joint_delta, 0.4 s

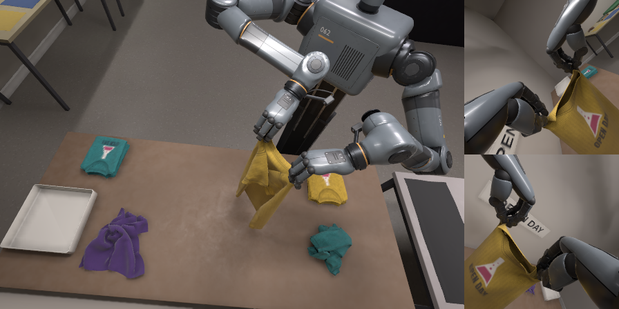R joints 86 48 -81 130 35 -94 94, 526 19 557, 33 -11 -94, 94 10 31, 0, tips 16 47 120, 24 53 123, 6 58 125, -13 51 121. L joints 24 52 -10 129 59 -67 3, 570 160 558, 33 -13 -94, -65 68 -33, 0, tips 17 -44 122, 24 -58 125, 6 -56 124, -13 -50 121. Torso joints 931. Base. Camera 891 160 1085, -41 -28 -87, -67 74 7

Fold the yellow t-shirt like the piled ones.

R503501502515501486507500t504517492i499488495m500490496r500500500 L488505511519500497506500t503479490i498519492m500507497r500500500 B483500501
